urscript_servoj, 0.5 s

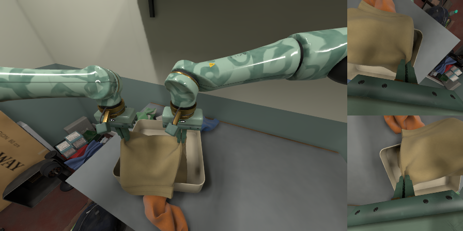R joints 123 16 -109 106 -94 88 -116, 409 -25 235, 1 0 -100, 12 99 0, 3. L joints 118 43 -108 115 132 -96 91, 430 178 220, 0 -1 -100, 11 99 -1, 4. Torso joints 330. Base. Head 0 40. Camera 154 0 556, 77 0 -64, 0 -100 0
servoj([2.1476, 0.2710, -1.8953, 1.8464, -1.6447, 1.5293, -2.0226]) # right
rq_move(249) # right
servoj([2.0646, 0.7524, -1.8865, 2.0094, 2.2996, -1.6778, 1.5951]) # left
rq_move(247) # left
set_torso([0.330])
set_base([0.000, 0.000, 0.0000])
set_head([0.0011, 0.6983])

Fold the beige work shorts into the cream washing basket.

servoj([2.0883, 0.2519, -1.9496, 1.7338, -1.6880, 1.4884, -2.0918]) # right
rq_move(252) # right
servoj([1.9748, 0.6979, -1.8748, 1.8694, 2.2155, -1.6379, 1.5078]) # left
rq_move(254) # left
